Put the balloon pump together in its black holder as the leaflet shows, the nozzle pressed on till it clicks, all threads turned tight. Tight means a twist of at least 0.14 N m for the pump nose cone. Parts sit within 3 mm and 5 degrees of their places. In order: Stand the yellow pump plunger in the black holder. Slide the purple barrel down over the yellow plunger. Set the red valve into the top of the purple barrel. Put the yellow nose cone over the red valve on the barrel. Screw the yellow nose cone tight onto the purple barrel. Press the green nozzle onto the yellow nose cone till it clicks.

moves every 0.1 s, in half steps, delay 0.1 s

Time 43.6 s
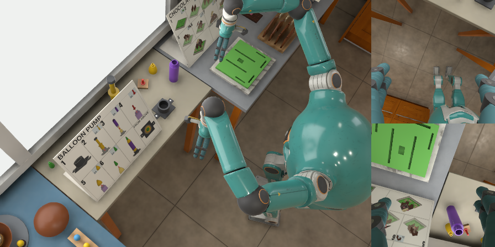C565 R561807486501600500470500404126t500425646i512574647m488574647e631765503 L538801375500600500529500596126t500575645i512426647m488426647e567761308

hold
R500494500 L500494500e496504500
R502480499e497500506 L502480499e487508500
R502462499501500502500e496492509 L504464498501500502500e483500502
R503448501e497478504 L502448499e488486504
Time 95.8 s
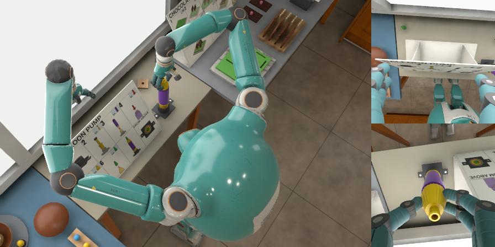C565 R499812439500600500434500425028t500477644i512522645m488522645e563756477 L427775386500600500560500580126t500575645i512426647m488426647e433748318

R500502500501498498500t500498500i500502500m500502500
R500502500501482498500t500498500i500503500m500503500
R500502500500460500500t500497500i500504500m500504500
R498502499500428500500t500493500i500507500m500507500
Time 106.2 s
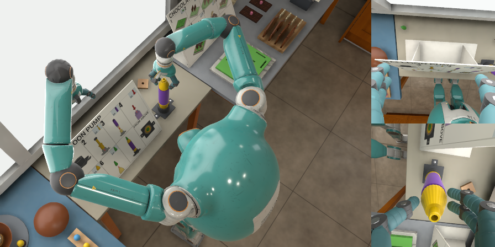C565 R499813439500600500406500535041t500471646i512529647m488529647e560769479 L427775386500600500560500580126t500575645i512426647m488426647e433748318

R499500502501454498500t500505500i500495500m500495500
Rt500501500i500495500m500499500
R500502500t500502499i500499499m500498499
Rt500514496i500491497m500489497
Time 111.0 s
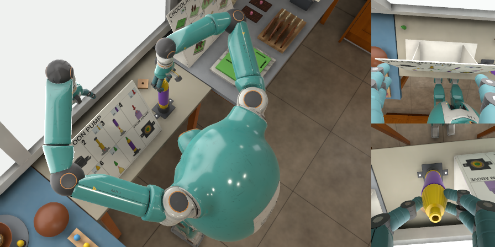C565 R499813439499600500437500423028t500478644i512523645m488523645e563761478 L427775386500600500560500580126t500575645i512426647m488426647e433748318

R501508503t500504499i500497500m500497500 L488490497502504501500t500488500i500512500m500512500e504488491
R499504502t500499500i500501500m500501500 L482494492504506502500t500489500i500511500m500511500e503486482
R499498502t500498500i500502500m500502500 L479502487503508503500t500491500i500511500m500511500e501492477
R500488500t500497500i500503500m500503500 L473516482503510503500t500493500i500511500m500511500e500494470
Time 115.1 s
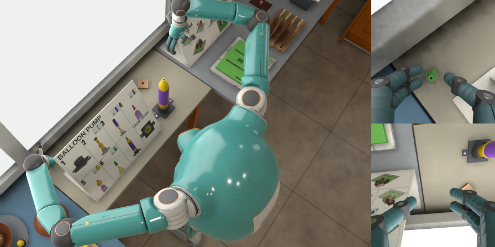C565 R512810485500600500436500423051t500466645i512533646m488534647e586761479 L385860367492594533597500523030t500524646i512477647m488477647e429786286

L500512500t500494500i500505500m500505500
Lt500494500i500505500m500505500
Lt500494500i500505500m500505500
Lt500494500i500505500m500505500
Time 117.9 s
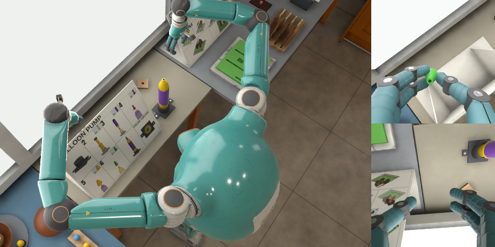C565 R512810485500600500436501423051t500466645i512533646m488534647e586761479 L416803390492594533597500522008t500512645i512487647m488487647e429763296

L579456554
L582460553
L584462554
L586466555503500499500
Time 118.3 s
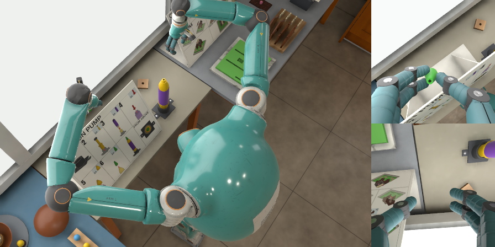C565 R512810485500600500436501423051t500466645i512533646m488534647e586761479 L431795400492594533597501523008t500512645i512487647m488487647e429757308

L584470554
L586474555
L588478554
L588480554e533468572
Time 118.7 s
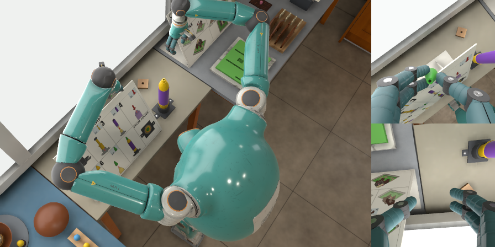C565 R512810485500600500436501423051t500466645i512533646m488534647e586761479 L452788414492594533597500523008t500512645i512487647m488487647e433752323

L588482554
L593486553
L592492551
L592496551
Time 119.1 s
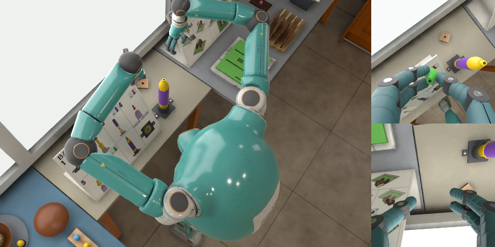C565 R512810485500600500436501423051t500466645i512533646m488534647e586761479 L472784425492594533597500523008t500512645i512487647m488487647e440746339

L592502549
L590512548
L584524543
L564538533
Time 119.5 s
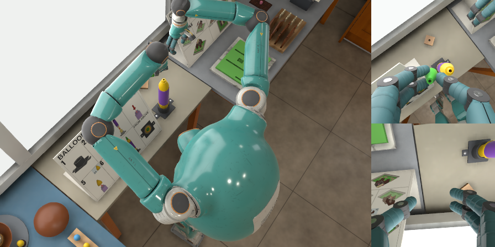C565 R512810485500600500436501423051t500466645i512533646m488534647e586761479 L491786435492594533597500523008t500512645i512487647m488487647e452743354

L541546521
L520542510
L506530502
L501516498
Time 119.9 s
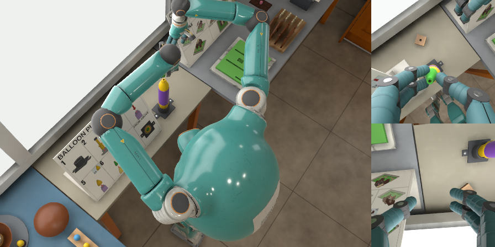C565 R512810485500600500436501423051t500466645i512533646m488534647e586761479 L499794439492594533597500523008t500512645i512487647m488487647e457746362

hold
L500500500
hold
Lt500489495i500510496m500509496
L501502498496500500500t500482492i500515494m500514494
L503506497490500502500t500479489i500518492m500517492
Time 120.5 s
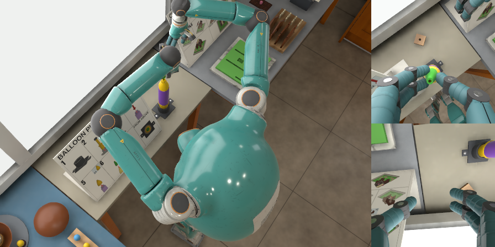C565 R512810485500600500436500423051t500466645i512533646m488534647e586761479 L500796439492594533597500523008t500512645i512487646m488487647e456747362

L505508498488500504500
L505508498488500502500m500518492
L503512497493500501500t500480490
L501516498
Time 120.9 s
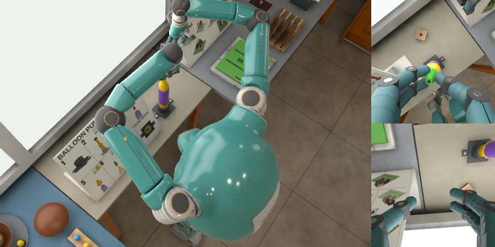C565 R512810485500600500436500423051t500466645i512533646m488534647e586761479 L500798438491596526597504522007t500511645i512488646m488487647e459747364

L501518498
L500516500
L500520500t500479489i500519491m500519491
L499524502t500476487i500521490m500521490
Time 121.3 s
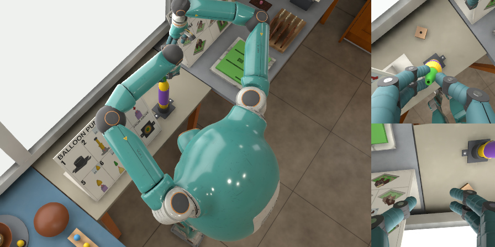C565 R512810485500600500436501423051t500466645i512533646m488534647e586761479 L500800438490596525597504523007t500511645i512488646m488487646e459749365

L499526502t500474485i500523488m500523488
L500532500t500473484i500524488m500524488
L500536500t500472483i500523489
L499538502
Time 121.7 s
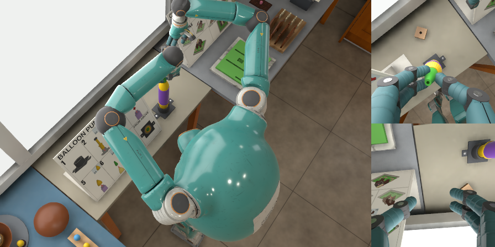C565 R512810485500600500436501423051t500466645i512533646m488534647e586761479 L501801438490596526597504523006t500510644i512487646m488487646e459749365

L499532502
hold
hold
L497520501t500485493i500513495m500513495
L497508503t500500501i500501500m500501500
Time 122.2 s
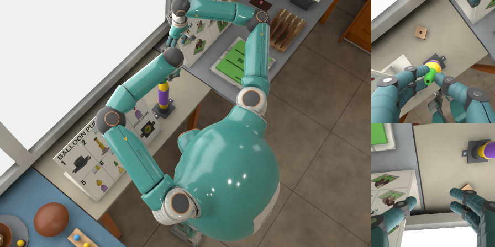C565 R513811485500600500436501423051t500466645i512533646m488534647e586761479 L501803438489596526597505523006t500510644i512487646m488486646e459750365

L498504504t500502500i500499500m500499500
L500500500t500503500i500498500m500497500
L501488498t500503499i500497500m500496500
L500472500t500509500i500492500m500491500
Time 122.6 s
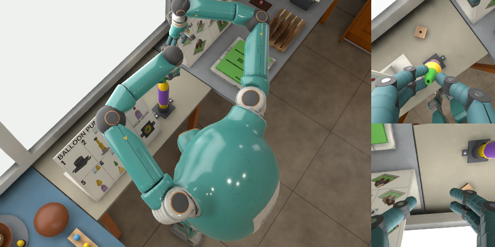C565 R512810485500600500436500423051t500466645i512533646m488534647e586761479 L501802438490596525597504523011t500512644i512485646m488485646e459750365

L498452499t500510501
L494438493t500506501i500497500m500498500
L480444475t500511501i500491500m500492500
L463454454t500517500i500484500m500485500
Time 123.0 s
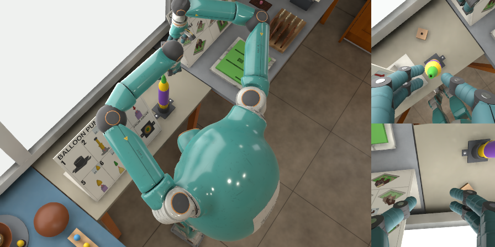C565 R512810485500600501436500423051t500466645i512533646m488534647e586761479 L500793438490596525597504523027t500521645i512478646m488477646e460745364

L451468436t500521500i500480500m500480500
L444478427e447484428
L447484428m500492500e450490427
L452484437
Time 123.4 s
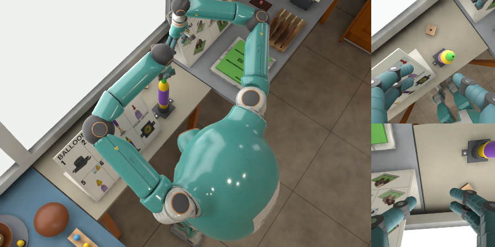C565 R512810485500600500436500423051t500466645i512533646m488534647e586761479 L492786427490596525597504522060t500539645i512462647m488462647e451741352

L467488454
L479494472
L490498487
hold
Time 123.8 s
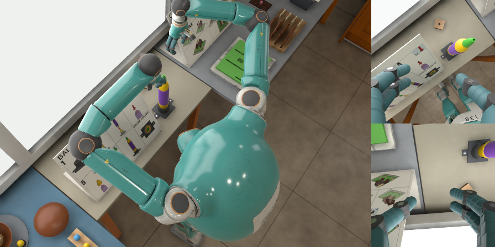C565 R512810485500600500436500423051t500466645i512533646m488534647e586761479 L483782415490596525597504522070t500544645i512457646m488457647e444741341

hold
hold
hold
hold
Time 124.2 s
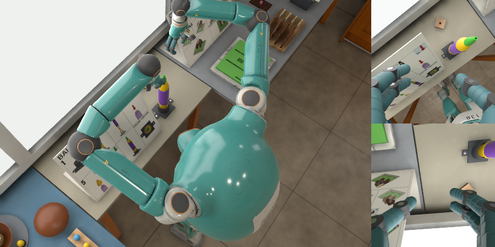C565 R512810485500600500436500423051t500466645i512533646m488534647e586761479 L482782414490596525597504523070t500544645i512457646m488457647e444741341

hold
hold
hold
hold
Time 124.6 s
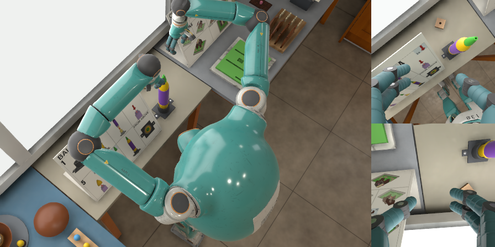C565 R512810485500600500436500423051t500466645i512533646m488534647e586761479 L482782414490596525597504523070t500544645i512457646m488457647e444741341

done
